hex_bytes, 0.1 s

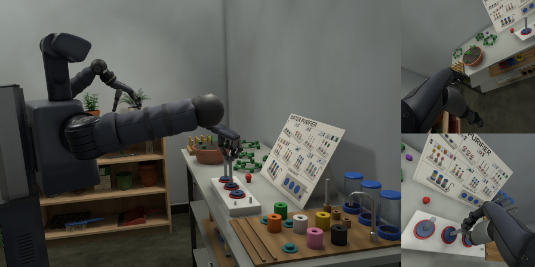R 92 348 1259, 2 100 -2, 100 -2 -9, 1, tips 15 37 124, 24 50 125, 6 57 125, -10 42 56, -22 42 51. L -354 189 1619, 0 100 0, -93 0 -38, 96, tips 15 12 123, 21 -106 124, 4 -106 125, -13 -107 122, -28 -104 102. Base. Camera 502, -1 20 98, 100 5 0

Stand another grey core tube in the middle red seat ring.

80280181F800800800FFF800800800800800800800800800800800800800800800800800800800800800000800800800800800800800800800800800800800800800800800800
